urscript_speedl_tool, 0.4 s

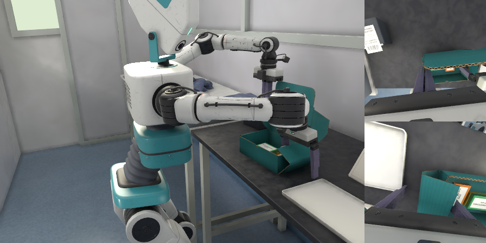R 407 548 1014, 15 99 7, -44 0 90, 120. L 341 385 1269, -2 100 -1, 47 0 -88, 2. Base. Camera 575, -2 32 95, 100 5 0

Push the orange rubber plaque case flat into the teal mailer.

speedl(in_tool([0.002, 0.048, 0.004, 0.00, 0.00, 0.00]), a=5) # right
rq_move(16) # right
speedl(in_tool([0.000, 0.000, 0.000, 0.00, 0.00, 0.00]), a=5) # left
rq_move(255) # left
set_base([0.000, 0.000, 0.000])
